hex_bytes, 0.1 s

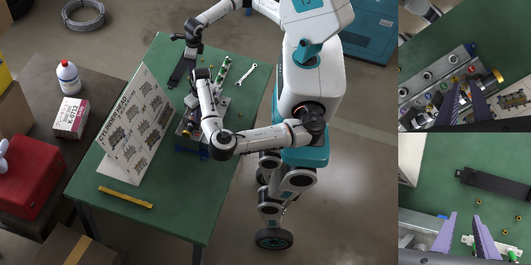R 35 1595 1416, 1 100 0, 22 0 98, 32. L 62 1538 1106, 0 100 0, -70 0 -71, 21. Base. Camera 2517, 3 83 56, 100 -4 0

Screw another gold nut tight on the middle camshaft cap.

800800800800800800BF48008008008007FF540D5E800800800
